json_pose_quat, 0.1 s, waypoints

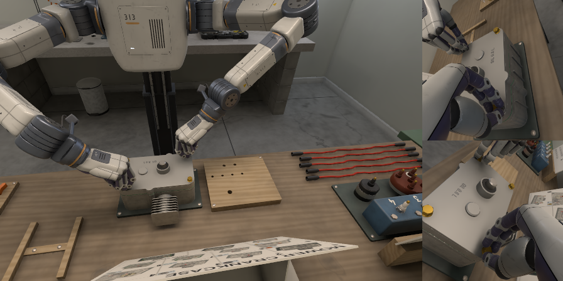R 562 -86 115, 1 4 -100, -3 100 4, 3, tips 14 37 124, 23 56 124, 7 55 124, -10 42 58, -22 41 53. L 457 106 116, 1 -4 -100, -34 94 -4, 0, tips 18 -40 122, 24 -54 124, 6 -53 123, -10 -43 56, -23 -42 51. Base. Camera 991 80 604, -76 14 -63, 16 99 3
{"right": {"position": [0.562, -0.086, 0.115], "rotation": [0.005, -0.013, 1.000, 0.018], "gripper": 0.003, "thumb": [0.014, 0.037, 0.124], "index": [0.023, 0.056, 0.124], "middle": [0.007, 0.055, 0.124], "ring": [-0.010, 0.042, 0.058], "little": [-0.022, 0.041, 0.053]}, "left": {"position": [0.457, 0.106, 0.116], "rotation": [0.004, -0.174, 0.985, -0.022], "gripper": 0.000, "thumb": [0.018, -0.040, 0.122], "index": [0.024, -0.054, 0.124], "middle": [0.006, -0.053, 0.123], "ring": [-0.010, -0.043, 0.056], "little": [-0.023, -0.042, 0.051]}, "base": [0.000, 0.000, 0.000]}

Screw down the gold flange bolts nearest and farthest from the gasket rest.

{"right": {"position": [0.561, -0.086, 0.108], "rotation": [0.001, 0.076, 0.997, 0.018], "gripper": 0.000, "thumb": [0.016, 0.046, 0.122], "index": [0.023, 0.054, 0.124], "middle": [0.006, 0.053, 0.124], "ring": [-0.010, 0.042, 0.057], "little": [-0.021, 0.041, 0.052]}, "left": {"position": [0.460, 0.104, 0.113], "rotation": [0.004, -0.061, 0.998, -0.024], "thumb": [0.016, -0.044, 0.121], "index": [0.023, -0.053, 0.124], "middle": [0.006, -0.054, 0.123], "ring": [-0.011, -0.043, 0.056], "little": [-0.022, -0.042, 0.051]}}
